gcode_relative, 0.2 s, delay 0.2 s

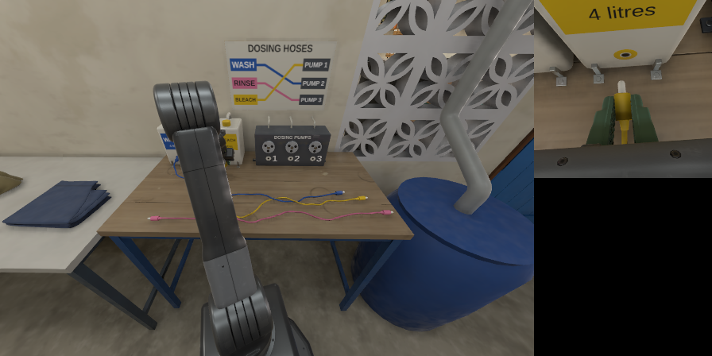R 713 -18 62, 55 -14 -82, -25 -97 0, 16. Base. Camera -84 -22 553, 77 -20 -61, -26 -97 0

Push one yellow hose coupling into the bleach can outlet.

G91 G1 X0.0 Y0.0 Z0.0 A0.0 B0.0 C0.0 S0.0
